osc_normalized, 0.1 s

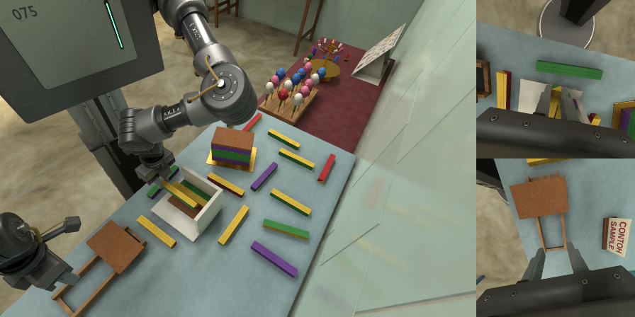R 380 -290 157, 0 0 -100, 96 29 0, 42. L 262 16 72, 0 0 -100, -22 98 0, 18. Base. Camera 708 -108 741, -41 45 -79, 69 72 5

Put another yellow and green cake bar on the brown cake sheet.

[0.000, 0.000, 0.000, 0.000, 0.000, 0.000, 0.23, 0.001, 0.012, -0.039, 0.000, 0.000, 0.000, 0.71, 0.000, 0.000, 0.000]
